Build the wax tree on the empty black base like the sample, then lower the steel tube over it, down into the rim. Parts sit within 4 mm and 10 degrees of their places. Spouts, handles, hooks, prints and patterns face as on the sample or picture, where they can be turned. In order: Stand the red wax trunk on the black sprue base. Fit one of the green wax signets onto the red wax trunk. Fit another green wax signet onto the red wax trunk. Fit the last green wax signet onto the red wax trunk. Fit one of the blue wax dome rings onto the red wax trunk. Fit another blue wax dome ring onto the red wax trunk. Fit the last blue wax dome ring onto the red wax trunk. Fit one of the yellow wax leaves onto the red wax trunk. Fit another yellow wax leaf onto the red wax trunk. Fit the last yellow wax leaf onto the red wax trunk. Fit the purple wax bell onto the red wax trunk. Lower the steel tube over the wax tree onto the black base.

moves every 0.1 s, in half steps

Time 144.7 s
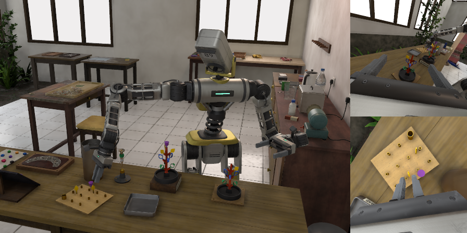C519 R412694579470593478440500580018e429609656 L605656592411509456456500590110e638677682

R490532494
R489534492500498500500
R489530492
R493524495
R495516498
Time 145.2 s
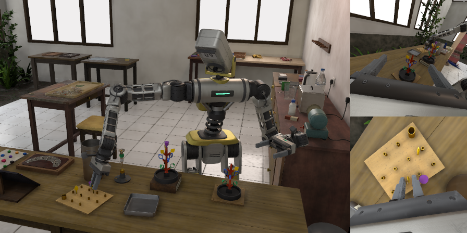C519 R409701578471593477439500579018e430609650 L604656592411509456456500590110e638677682

R496510497
hold
R500502500
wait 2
R504492503
R507480505
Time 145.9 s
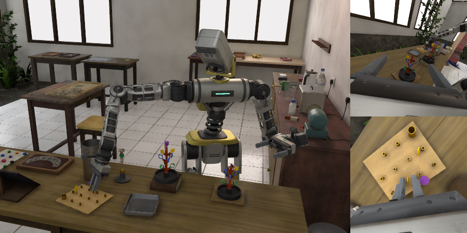C519 R409702578470593477439500579018e430609649 L604656592411509456456500590110e638677682

R508468507
R512460509
R513458511502498499500
R512462509
R507476505500500500500
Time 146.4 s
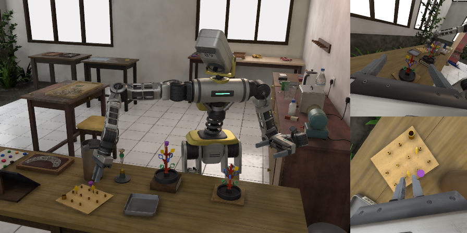C519 R412692580471593477438500578018e429609657 L604656592411509456456500590110e638677682

hold
hold
hold
R499506498
R499508498
R499506498
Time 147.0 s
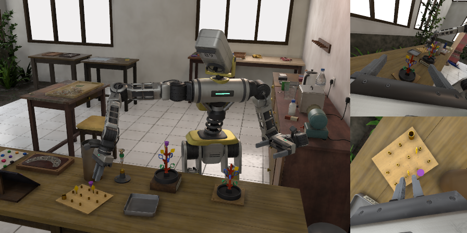C519 R412692580471593477438500579018e429609657 L604656592411509456456500590110e638677682

hold
R500500500501500497500
hold
R500500500500500500500
hold
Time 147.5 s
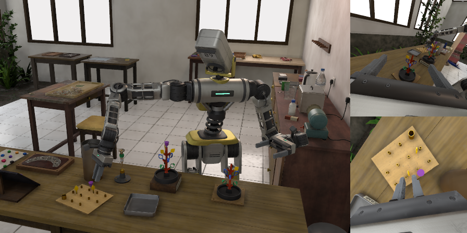C519 R412692580472593477438500579018e429609657 L604656592411509456456500590110e638677682

hold
R496512497500502500500
R493524495
R489532492
R489534492500502500500
